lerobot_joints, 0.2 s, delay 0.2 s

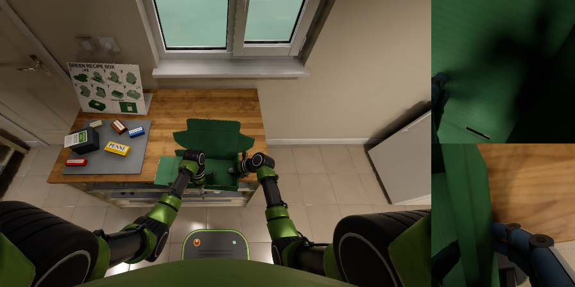R joints -4 -6 88 40 -72 86, 450 -130 843, 14 -1 -99, -7 -100 0, 21, tips 0 -45 146, 12 -6 144, -12 -6 143. L joints -20 2 78 18 -106 32, 408 76 824, 16 1 -99, -97 -21 -16, 126, tips 0 75 145, 12 -74 146, -12 -74 147. Torso joints 783. Base. Head 0 60. Camera 96 -2 1772, 50 0 -87, 0 -100 0
{"right_j1.pos": -4.2, "right_j2.pos": -5.6, "right_j3.pos": 87.8, "right_j4.pos": 40.3, "right_j5.pos": -72.5, "right_j6.pos": 86.2, "right_grip.pos": 17, "right_thumb_x.pos": 0.0, "right_thumb_y.pos": -44.6, "right_thumb_z.pos": 146.1, "right_index_x.pos": 11.5, "right_index_y.pos": -6.3, "right_index_z.pos": 143.5, "right_middle_x.pos": -11.5, "right_middle_y.pos": -6.5, "right_middle_z.pos": 143.4, "left_j1.pos": -19.8, "left_j2.pos": 2.4, "left_j3.pos": 77.5, "left_j4.pos": 17.5, "left_j5.pos": -105.6, "left_j6.pos": 32.1, "left_grip.pos": 100, "left_thumb_x.pos": 0.0, "left_thumb_y.pos": 75.0, "left_thumb_z.pos": 145.4, "left_index_x.pos": 11.5, "left_index_y.pos": -73.9, "left_index_z.pos": 146.3, "left_middle_x.pos": -11.5, "left_middle_y.pos": -74.1, "left_middle_z.pos": 146.6, "t1.pos": 782.8, "forward.pos": 0.0, "left.pos": 0.0, "turn_left.pos": 0.0, "pan.pos": -0.1, "tilt.pos": 59.9}

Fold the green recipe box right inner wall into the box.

{"right_j1.pos": -4.1, "right_j2.pos": -5.5, "right_j3.pos": 87.8, "right_j4.pos": 40.5, "right_j5.pos": -72.8, "right_j6.pos": 86.2, "right_grip.pos": 0, "right_thumb_x.pos": 0.0, "right_thumb_y.pos": -22.9, "right_thumb_z.pos": 142.1, "right_index_x.pos": 11.5, "right_index_y.pos": -21.5, "right_index_z.pos": 133.3, "right_middle_x.pos": -11.5, "right_middle_y.pos": -21.5, "right_middle_z.pos": 134.4, "left_j1.pos": -18.8, "left_j2.pos": 4.4, "left_j3.pos": 73.3, "left_j4.pos": 18.7, "left_j5.pos": -106.8, "left_j6.pos": 31.0, "left_grip.pos": 93, "left_thumb_x.pos": 0.0, "left_thumb_y.pos": 75.3, "left_thumb_z.pos": 145.7, "left_index_x.pos": 11.5, "left_index_y.pos": -67.0, "left_index_z.pos": 149.4, "left_middle_x.pos": -11.5, "left_middle_y.pos": -55.3, "left_middle_z.pos": 151.6, "t1.pos": 782.1, "forward.pos": 0.0, "left.pos": -0.1, "turn_left.pos": 0.0, "pan.pos": -0.2, "tilt.pos": 59.9}
